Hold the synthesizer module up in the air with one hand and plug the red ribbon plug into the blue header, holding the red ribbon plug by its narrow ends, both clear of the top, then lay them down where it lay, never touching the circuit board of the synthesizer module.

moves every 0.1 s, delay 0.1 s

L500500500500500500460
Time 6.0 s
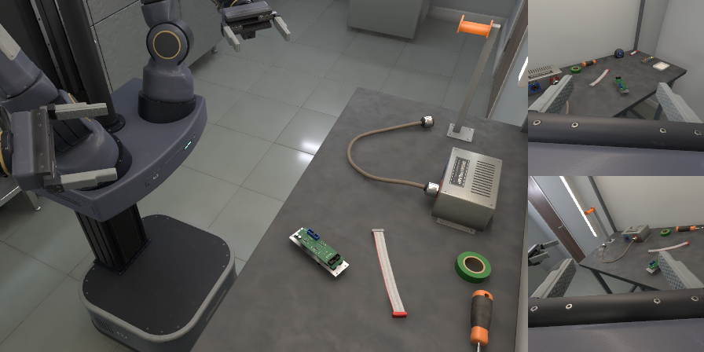C544 R441606380594509532527533410110e367552421 L499613476537512408407502463110e421554543

L503502497501500500460
L507505492503501501460
L514511483506502501500
L521518474509503502460
L526523468512504503460
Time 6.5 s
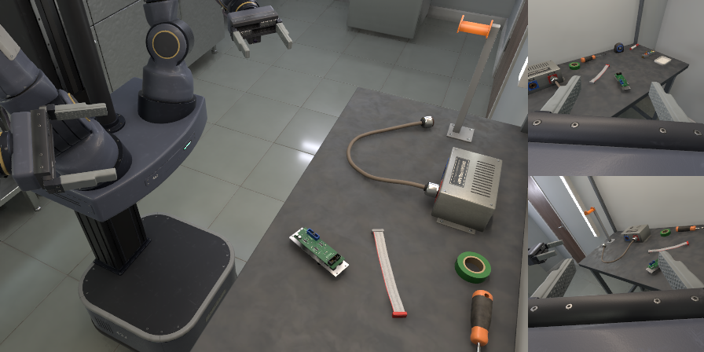C544 R440606380594509531527533410110e368552421 L503617470535518408406503465083e427553544

L528525465513505503469
L529525465513504503500
L529525465514504503500
L529525465514504502500
L529524466513504502500
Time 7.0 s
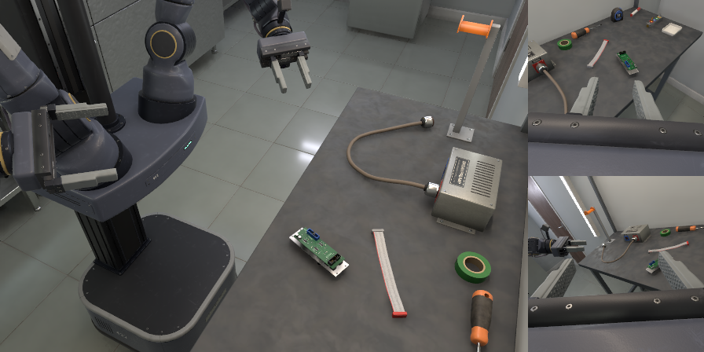C544 R441606380594509531527533410110e367552421 L519630451525542413403505475045e457554543

R499499501 L529524466513504503500
L529524466513504503500
L529524465514504502500
L529524466514504502500
L528523467513504502500
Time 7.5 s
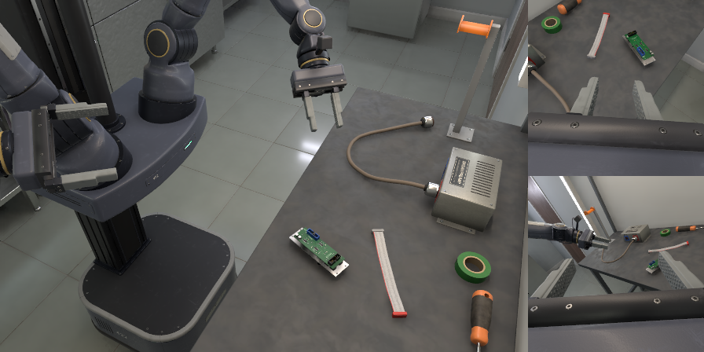C544 R441606380595509531527533410110e367552421 L533642434516561422402505483045e481560527

L529524467513504503500
L529524466514504503500
L529523467514504502500
L528522468513504502500
L528523468512504502500
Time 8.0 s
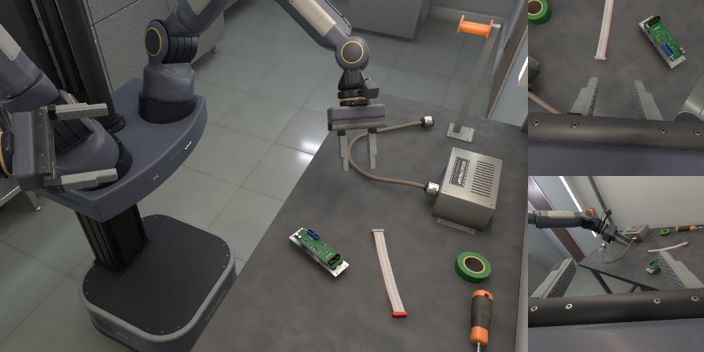C544 R441606380595509531527533410110e367552421 L548655416507579439400503493045e492571496

L524524471510503502500
L519525475508503501500
L513526482505502500500
L506527488502501500500
L501522493
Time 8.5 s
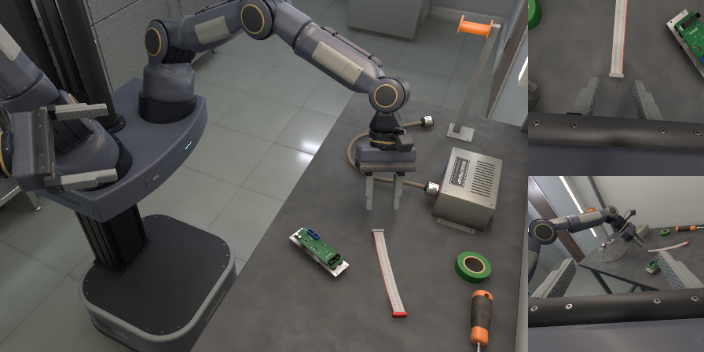C544 R441606380594509531527533410110e367552421 L560670401500589455400500499045e500595474

L500515496
L500508498
hold
hold
hold
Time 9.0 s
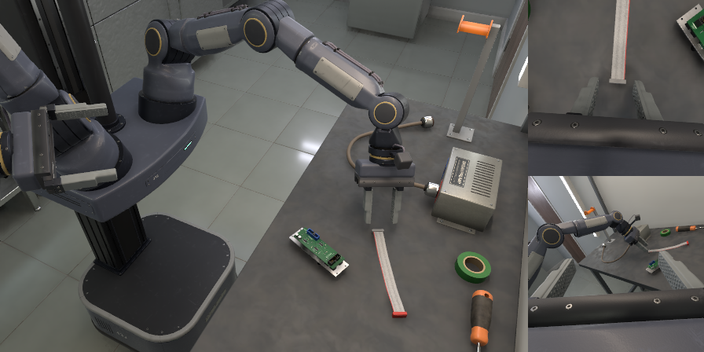C544 R441606380594509532527533410110e367552421 L560676399500589454400500500045e501601472

hold
hold
L500498502
hold
L499498502
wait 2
L499502500
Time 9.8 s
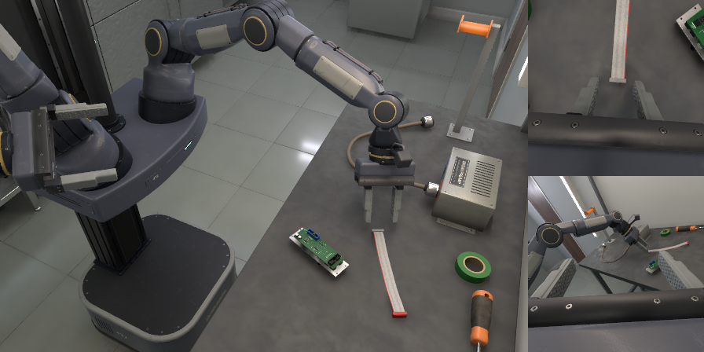C544 R441606380594509532527533410110e367552421 L560676399500589454400500499045e501601472

L499505499501499500500
L498508498
L497510497
L498510497
L499508497500500499500
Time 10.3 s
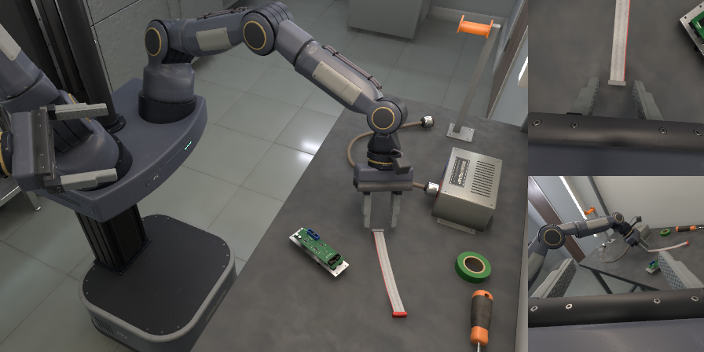C544 R441606380594509532527533410110e367552421 L560679398500589455400500499045e501603471

L499505498
L499503499
hold
L500500501
L500499501500500500460
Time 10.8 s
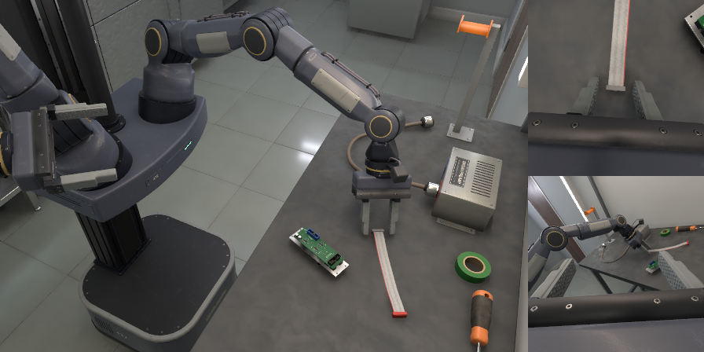C544 R441606380594509532527533410110e367552421 L560682396501590455400500499045e501605469

L499499501500500500460
L499499501499500500460
hold
L500499502500500500460
L500499502500500500472
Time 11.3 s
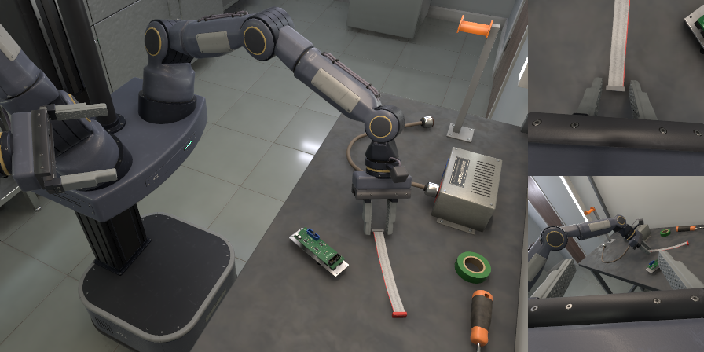C544 R441606380594509532527533410110e367552421 L560682396501589455400500499035e501605470

hold
hold
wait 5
L498498503500499500500
L495496506500498500500
L490495512500495500500
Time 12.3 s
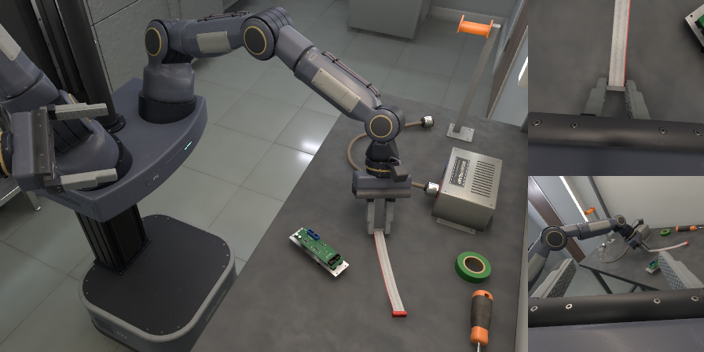C544 R441606380594509532527533410110e367552421 L560682397501589455400500498024e501604470

L484495518500492500500
L478495525500489500500
L475497529500488500500
L473498532500488500500
L472499534501488500500
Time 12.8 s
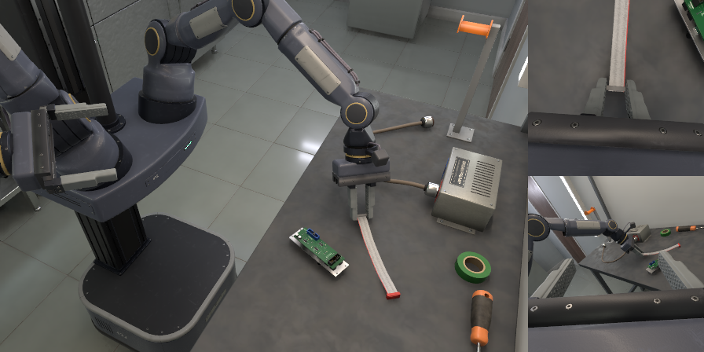C544 R441606380594509532527533410110e367552421 L551680407508589455402500482024e495587476

L472500534501489501500
L471500533500490501500
L473501531500492500500
L475501530501493500500
L480502524501494500500
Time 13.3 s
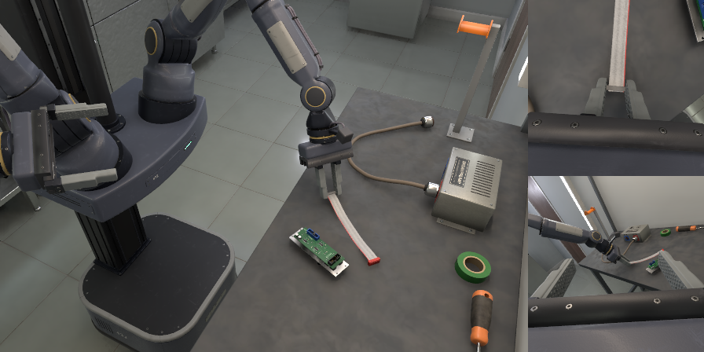C544 R441606380594509532527533410110e367552421 L538680422516589457406500465024e486572485

L486503517500496500500
L492504510500498501500
L496503505
L498501502
hold
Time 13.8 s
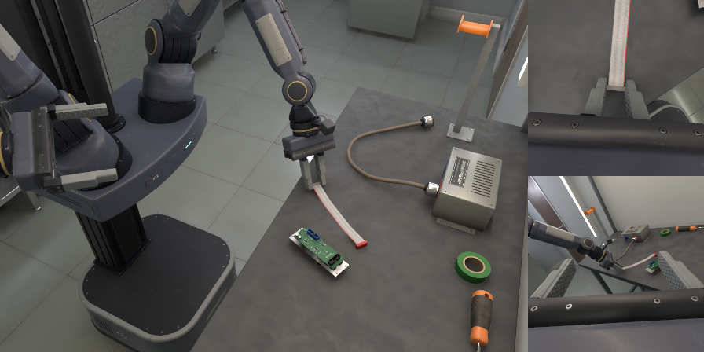C544 R441606380594509532527533410110e367552421 L530682431519589459409500458024e484568489

hold
L499499501500500499521
hold
hold
hold
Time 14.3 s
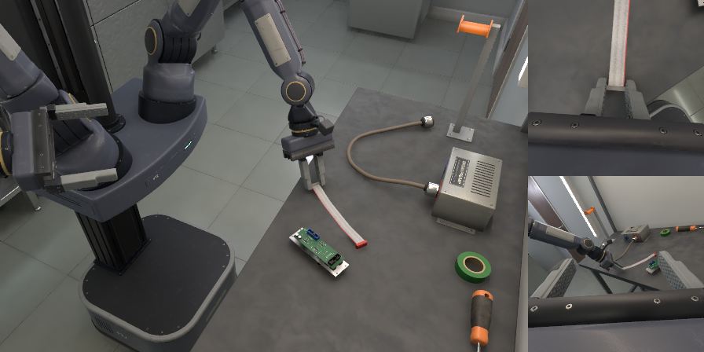C544 R441606380594509532527533410110e367552421 L529682432520589460409501458024e483568488

hold
hold
R500500501500500500460 L500499501
R505504501499501502460 L500495501
R513510501497501504460 L500490500
R523518501495502507460 L503484494
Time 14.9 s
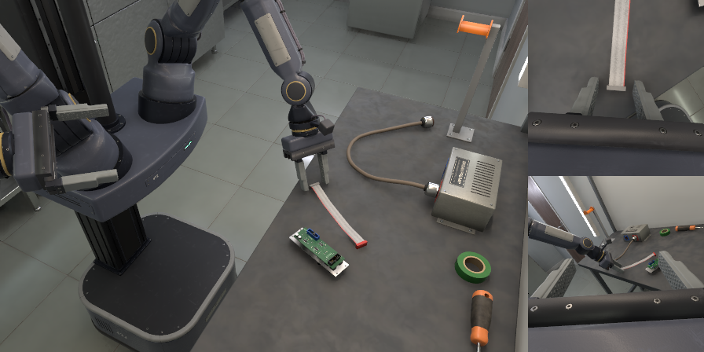C544 R441606380595509531527533410110e367552421 L529682432520589460409501458045e483568489

R532525501493503511466 L507482484
R537528501492504512500 L513485472499500500500
R539531500491504513500 L518489461
R539532500491505514500 L520492455
R539531500491505513500 L521493454499499500500
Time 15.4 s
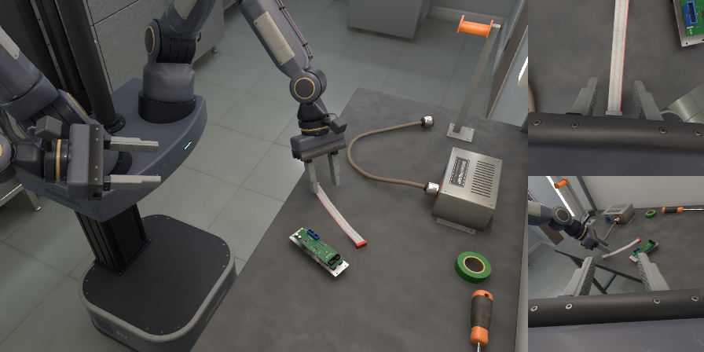C544 R459620380592531524516526405056e369552415 L535674420519589459409500458045e479569481

R539530500491504513500 L521493454
R540531500491504514500 L521494455
R540531500491505514500 L518499461
R537529500491505513500 L514505471
R536528500491504512500 L508508483
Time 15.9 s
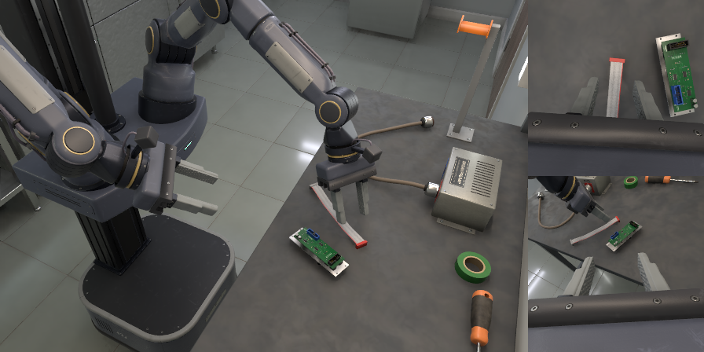C544 R478635379584554512505514401056e380553402 L545672398519589459410500457045e481584464

R534526500492504511500 L504508492
R526519501494503508500 L501504498
R517511501495502505500 L500500501499500500500
R508505501497501503500
L499499501
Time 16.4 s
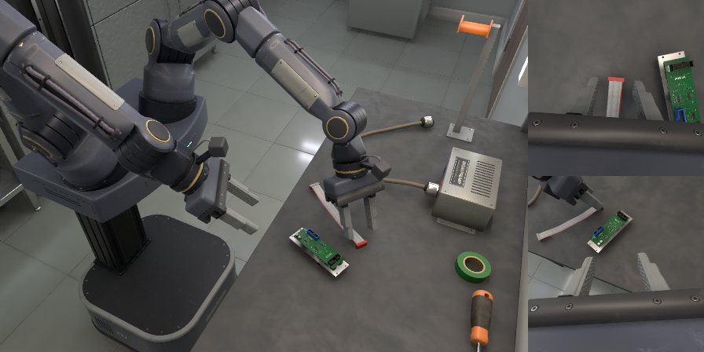C544 R496649379572570499497501400056e397555394 L549676391519589458410500457045e483589461

hold
R499499500
hold
hold
R499499502
hold
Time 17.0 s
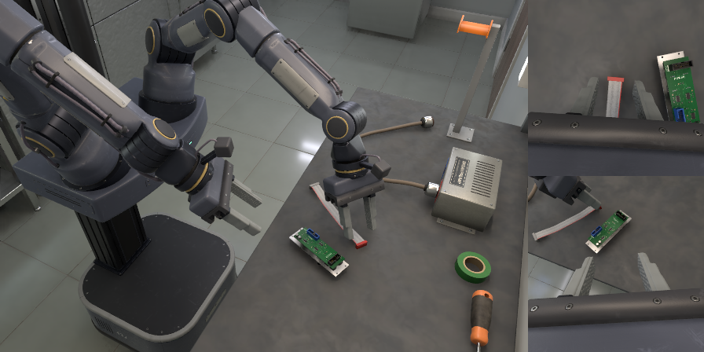C544 R496650379571571498497500400056e398555395 L548676391519589458410499457045e483589461

hold
hold
L501501500501500501500
L501504499502500502500
L502508498503501503500
L503509496503501503500
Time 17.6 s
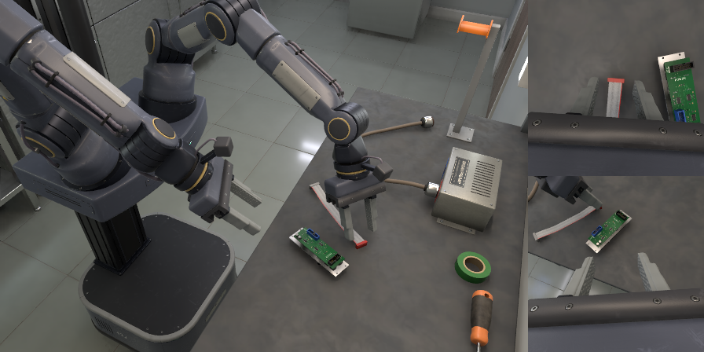C544 R496650379571571498497500400056e398555395 L549677390518590459410499457045e484591460

L502509497
L500507498
L500505499500500500500
L501503499
hold
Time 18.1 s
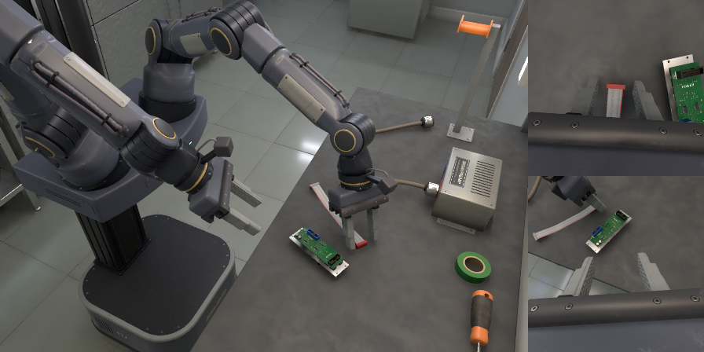C544 R496650379571571498497500400056e398555395 L550681388515591462409497458045e486597458

L500500501
hold
L499499501500500500460
L499499501500500500460
L499499501500500500460
L500499502500500500463
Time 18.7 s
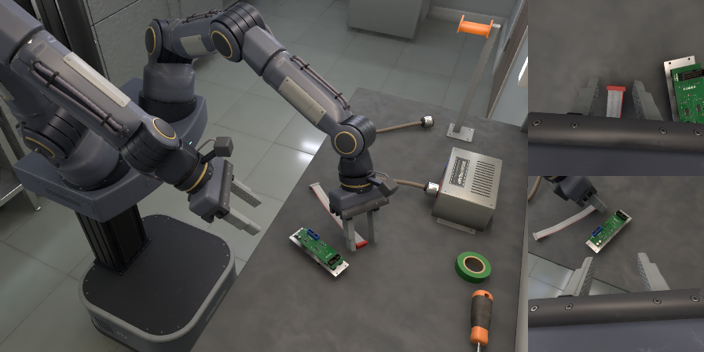C544 R496650379571571498497500400056e398555395 L550682388515591462409497458037e486598458

hold
hold
L499499501
hold
hold
hold
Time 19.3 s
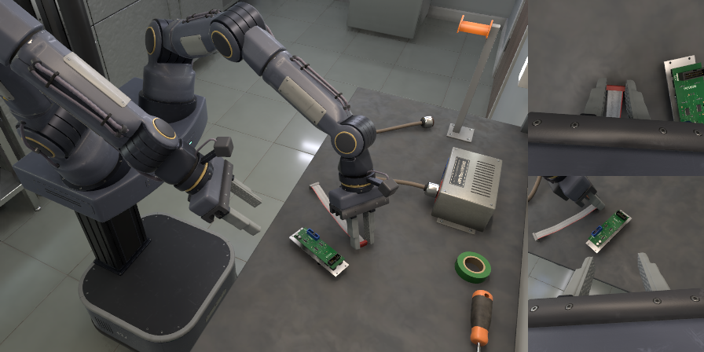C544 R496650379571571498497500400056e398555395 L550682388515591462409497458024e486598458

hold
hold
R502500503500503499500 L499495501
R504501506499506498500 L498489502
R508505509498510497500 L496480503
R511507512498514496500 L494474505499500500500
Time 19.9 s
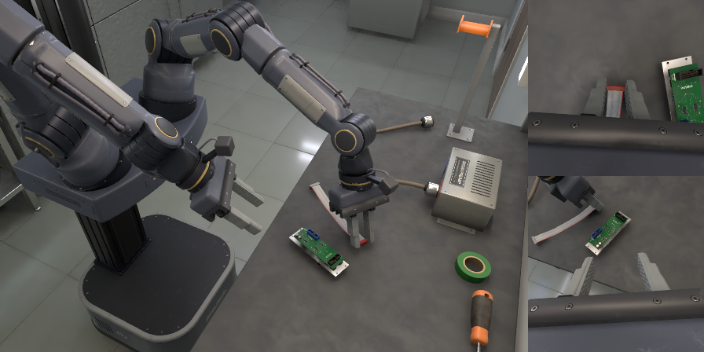C544 R497650380572570495493500400056e399556394 L550680388515591462409497458024e486597458

R513508513498517495500 L493470508496499501500
R514508515498518494500 L491469512493499503500
R514508516497518494500 L489470517489498504500
R514508516497519494500 L487471522485498505500
R514508515497519494500e548514505 L487472524483498506500
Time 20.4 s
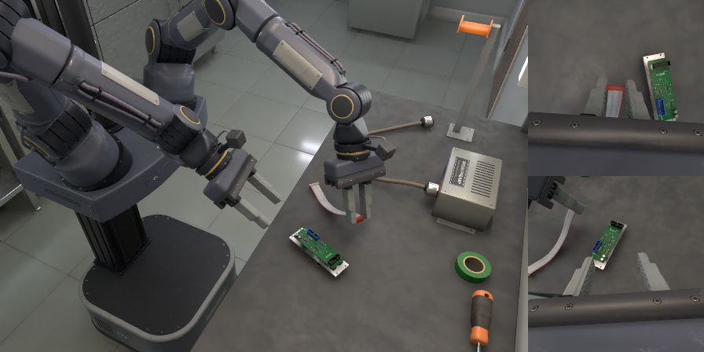C544 R503654386572564473467498406056e410562386 L546666392513589456410492457024e483582467

R514508515497519494500e551515510 L487470525482498506500
R513508514497518495500 L487472524483498506500
R512509513497518495500 L487472524483497506500
R511513511497516495500 L487472524482497506500
R510515507498512496500 L488474522484498505500
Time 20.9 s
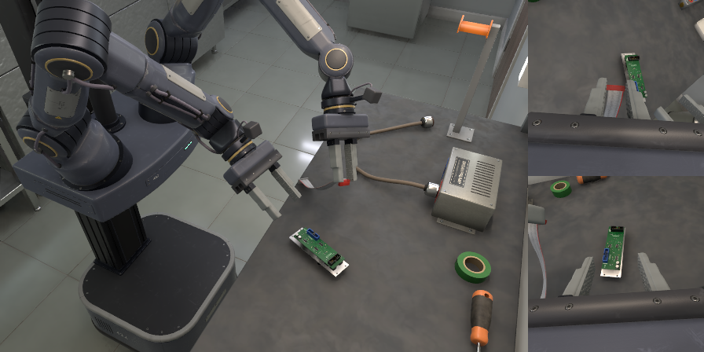C544 R512660394563554444434499425056e436570391 L539650405508570429415468459024e487568494

R509520500499507498500 L491480517488499504500
R507524495499503499500 L493486511492500503500
R505520494 L496493504
R502513496 L499497501499500500500
R500506498
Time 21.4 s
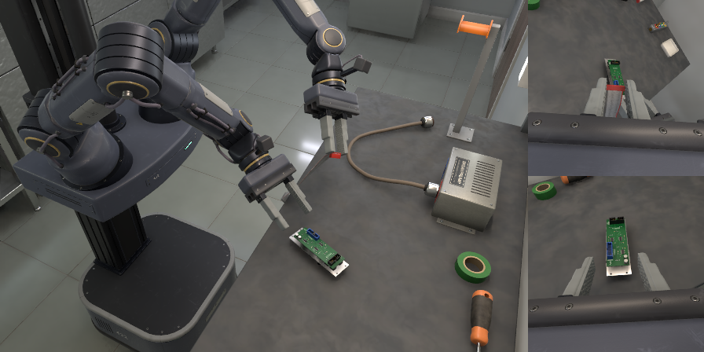C544 R516670394558550436425500433056e450581394 L535641413506555417418455465024e488565510

hold
hold
hold
hold
L498500500
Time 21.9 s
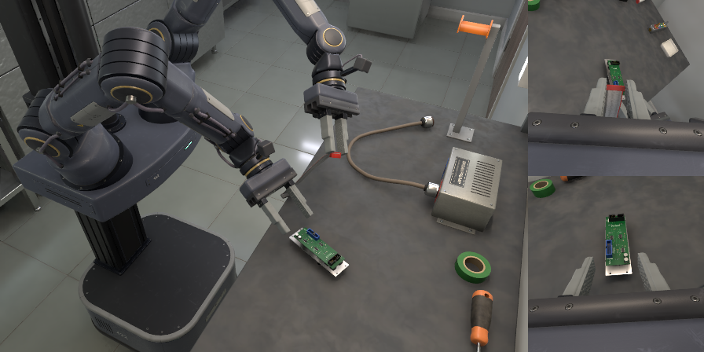C544 R517672394558550436426500433056e451582394 L535641413506555417418455465024e488565510

L498501499
hold
hold
hold
hold
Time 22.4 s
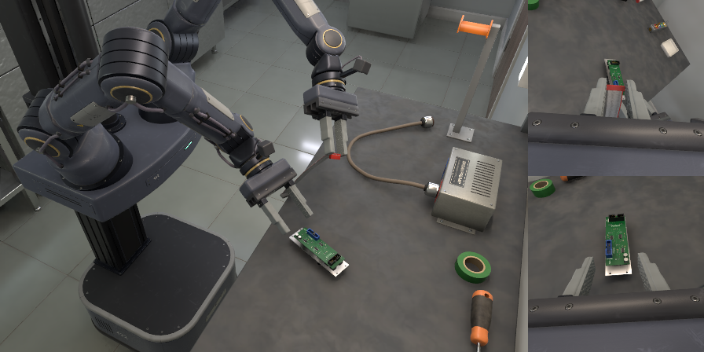C544 R517672394558550436426500433056e451582394 L535642413506555417418455465024e488565510

hold
R501502498
R502505496500501500500
R503509494
R505512493
R506513492
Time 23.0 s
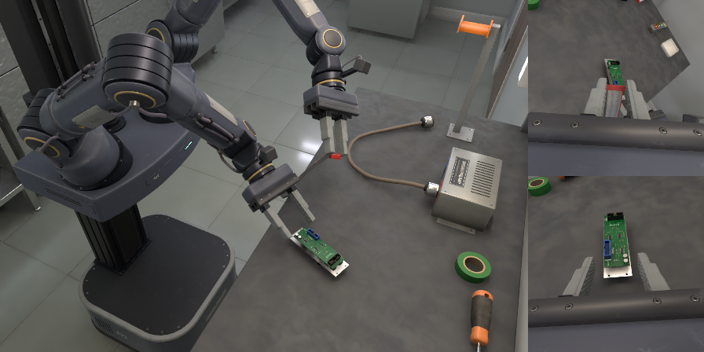C544 R518675392557550435425500434056e452584393 L535642413506555417418455465024e488565510

R506512492
R505509493
R504506494
R503503496
R501501497
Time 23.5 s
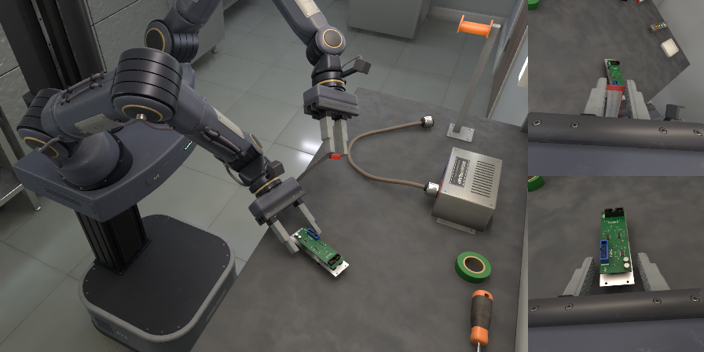C544 R521681388557550435425500434056e455588392 L535642413506555417418455465024e488565510

R500500499
hold
R499500501500500500460
R499500501500500500460
R499499500500500500460
R499499500500500500460
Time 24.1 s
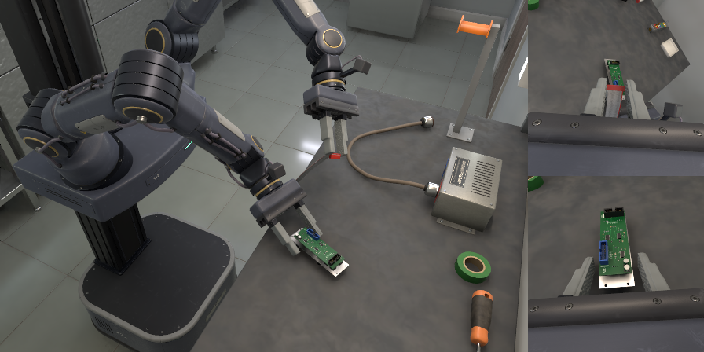C544 R522681387557550435425500434054e455589391 L535642413506555417418455465024e488565510

R499499500500500500460
hold
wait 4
R499494500
R499489500
R500482500499498501500
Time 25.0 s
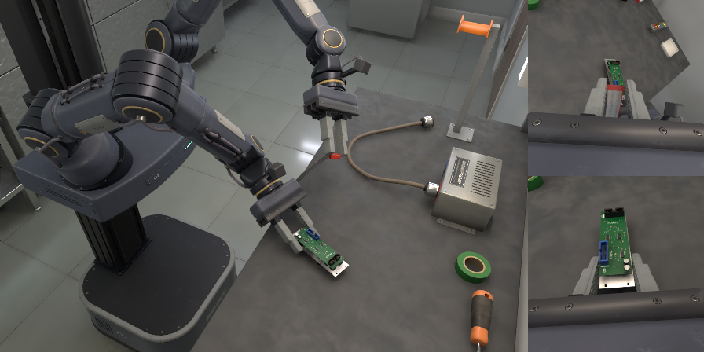C544 R522681387557551435425500434040e455588391 L535642413506555417418455465024e488565510

R500479499498495502500
R501480498497490504500
R501484496496486506500
R501487495496485506500
R501488495496484507500
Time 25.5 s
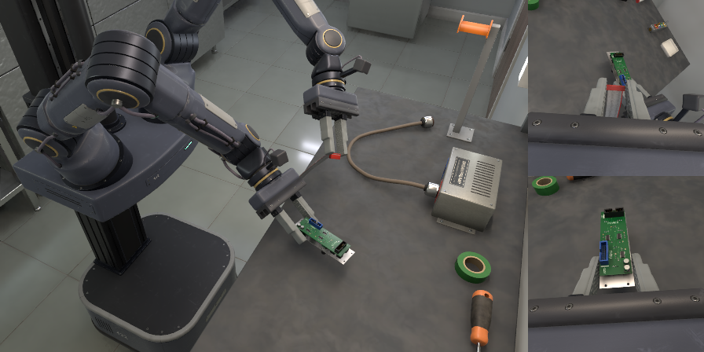C544 R522672386561551440433494426040e447580390 L535642413506555417418455465024e488565510

R501489495495483507500
R501489495495483507500
R501489495495483507500
R500489496495483508500
R500489496495484508500
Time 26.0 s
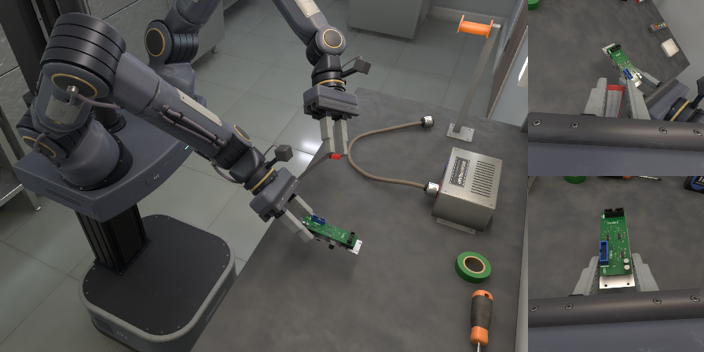C544 R524666383571556457463479410040e436573386 L535642413506555417418455465024e488565510

R500488495495484507500
R501489496495483507500
R500490495495483507500
R500489495495483508500 L498499499
R499489496495484508500 L495499497500500501500
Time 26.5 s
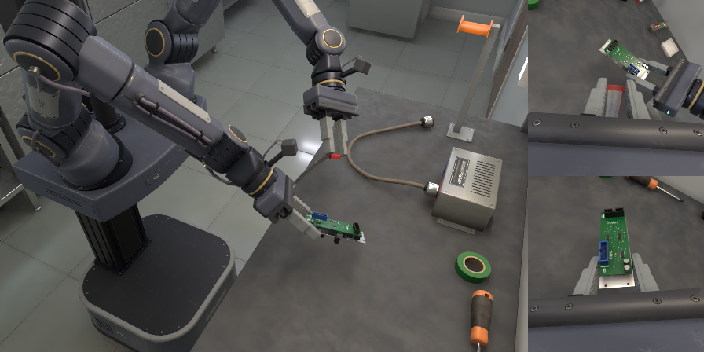C544 R524661381573564474496467406040e427567387 L535642413506555417418455465024e488565510

R500489497496483507500 L491500492
R500489496496483507500e510488537 L487501487501501501500
R500489495495484507500e512492534 L484501484
R499489495494484508500 L483501482501501501500
R498490495495485507500 L482501482502501501500
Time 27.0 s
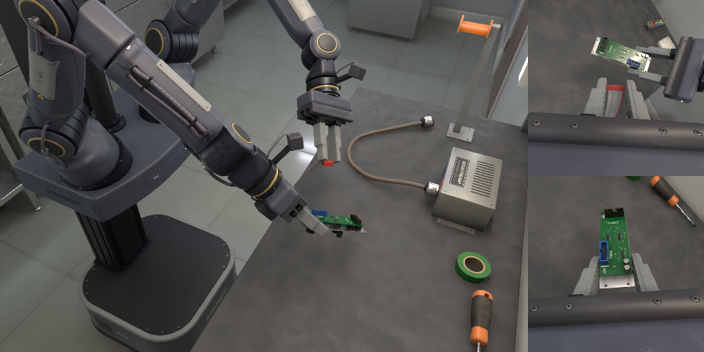C544 R524655378569572491530461413040e429560403 L530642407504556417418454465024e488565507

R498491495496485506500 L482501481502501501500
R498493496497488505500 L483501482501501501500
R498495497498493504500 L484501483501502502500
R499497500499497502500 L488501488
R499498501499499500500 L492500493
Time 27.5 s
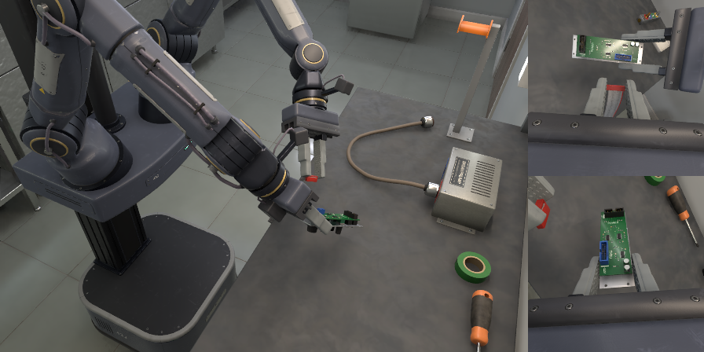C544 R524652376562579501552460425040e431560406 L522643398501558419419453466024e486565500

hold
L498499500
hold
hold
hold
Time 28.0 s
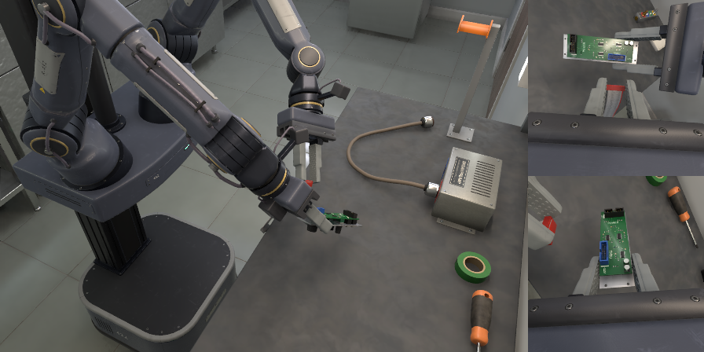C544 R524651376561579501554459426040e431560407 L520643395500558419419453466024e485565498

hold
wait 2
L501498498
L504497494
L507496488499500501500
L509495484
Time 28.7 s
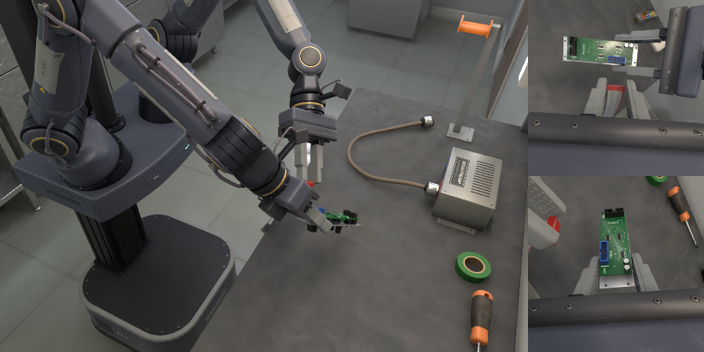C544 R524651376561579501554459426040e431560407 L520643395500558419419453466024e485566497

L509495483499501501500
L507497484
L505499489499500500500
L502499494
hold
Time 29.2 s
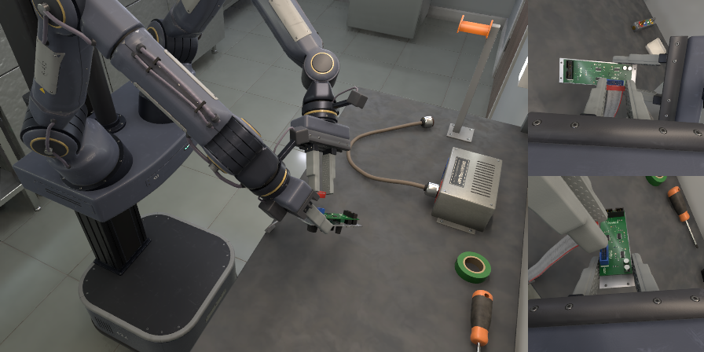C544 R524651376561579501554459426040e431560407 L525642386498557418419451468024e487569490

hold
hold
hold
hold
hold
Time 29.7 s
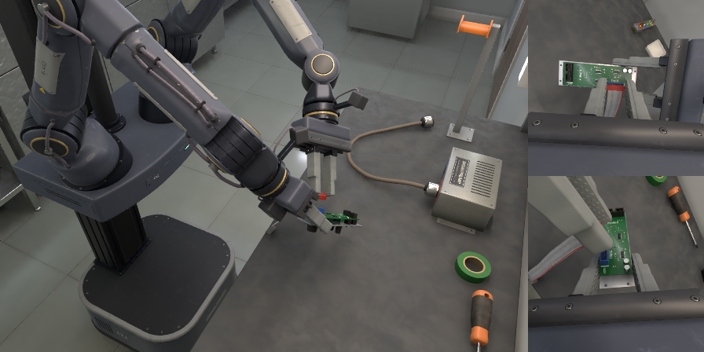C544 R524651376561579501554459426040e431560407 L525642385498557418419451468024e487570490

hold
hold
hold
L498502498504503502500
L497505496509505503500
L497507495512507504500
